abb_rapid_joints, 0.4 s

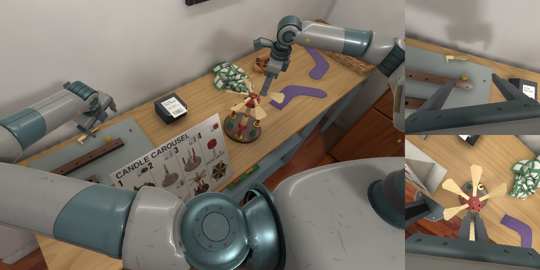R joints 93 29 -92 96 -88 89 9, 629 -124 265, 0 0 -100, 84 -54 0, 11. L joints 92 73 -110 102 -110 53 87, 624 524 159, 40 3 -92, 72 -64 29, 117. Torso joints 815. Base. Camera -1 299 885, 57 -17 -80, -18 -98 9
T_ROB_R: MoveAbsJ [92.9,29.3,-91.8,95.7,-87.7,89.0,9.2], vmax, fine, tool0;
T_ROB_R: g_MoveTo 10.7;
T_ROB_L: MoveAbsJ [92.1,73.3,-110.5,102.0,-109.6,53.0,87.5], vmax, fine, tool0;
T_ROB_L: g_MoveTo 117.1;
Set_torso [815.1];
Set_base [0.0,0.0,0.0];

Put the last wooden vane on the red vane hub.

T_ROB_R: MoveAbsJ [91.8,29.7,-92.3,96.2,-88.8,88.1,8.6], vmax, fine, tool0;
T_ROB_R: g_MoveTo 0.0;
T_ROB_L: MoveAbsJ [86.0,65.8,-115.3,88.7,-124.1,51.6,84.1], vmax, fine, tool0;
Set_torso [816.6];
